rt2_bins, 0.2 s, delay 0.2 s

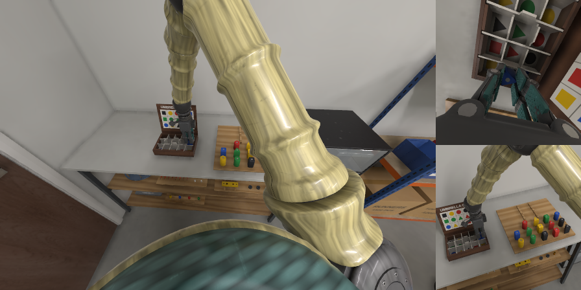R 760 -132 75, 0 -1 -100, 89 -46 0, 24. Base. Head -24 46. Camera 124 -33 661, 64 -28 -72, -41 -91 0

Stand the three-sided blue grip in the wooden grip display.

0 128 128 128 128 128 128 166 128 128 128 128 128
